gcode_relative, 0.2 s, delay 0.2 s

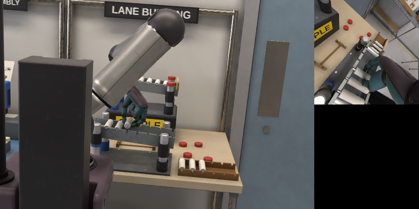R 433 -125 1009, 1 32 -95, -5 -94 -32, 17, tips 15 31 124, 24 63 125, 7 63 125, -10 42 56, -22 41 51. Camera -931 -211 1408, 97 -1 -23, 1 -100 7

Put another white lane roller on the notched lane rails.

G91 G1 X0.1 Y-0.8 Z-0.7 A0.0 B0.0 C0.0 S2.7
